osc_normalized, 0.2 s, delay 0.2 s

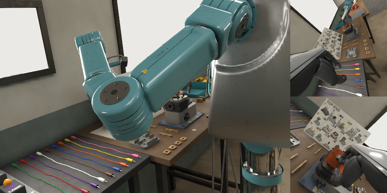R 446 -249 157, 5 13 -99, 100 2 5, 9, tips 17 30 107, 18 63 108, 6 44 65. L 392 269 274, 0 0 -100, -57 82 0, 15, tips 15 -26 124, 16 -67 126, 7 -43 74. Base. Camera -189 807 498, 61 -74 -26, -78 -61 -10

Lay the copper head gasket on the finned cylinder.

[0.000, -0.002, -0.049, 0.000, 0.000, 0.000, 0.90, 0.000, 0.000, 0.000, 0.000, 0.000, 0.000, 0.000, 0.000, 0.000, 0.000, 0.000, 0.000, 0.000, 0.000, 0.000, 0.69, 0.000, 0.000, 0.000, 0.000, 0.000, 0.000, 0.000, 0.000, 0.000, 0.000, 0.000, 0.000]
